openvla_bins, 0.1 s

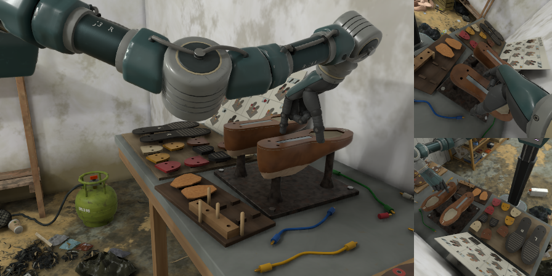R 205 -13 770, 4 97 26, -53 -20 82, 60, tips 15 -4 125, 19 100 126, 6 42 85, -10 40 66, -21 39 59. Base. Camera 1226, 0 -95 -32

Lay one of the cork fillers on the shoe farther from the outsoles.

128 128 128 128 128 128 190 128 128 128 128 128 128 128 127 127 128 128 128 128 128 128 128 128 128
